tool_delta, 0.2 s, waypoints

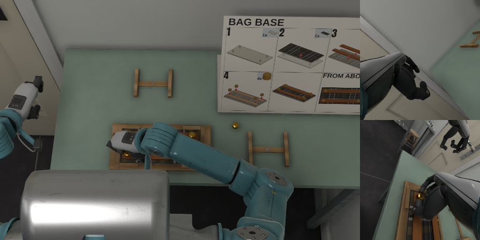R -151 1289 443, 0 100 0, -90 0 45, 10, tips 17 30 106, 20 65 108, 7 45 69. L -382 1192 567, 8 91 41, -18 42 -89, 19, tips 17 -23 106, 17 -70 108, 6 -43 74. Base. Camera 1310, -1 92 39, 100 1 0

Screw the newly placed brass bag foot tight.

R500500500500500500496t489503500i509495500m500500499 L500500500500500500501t500500500i500500499m500500500 B500500500
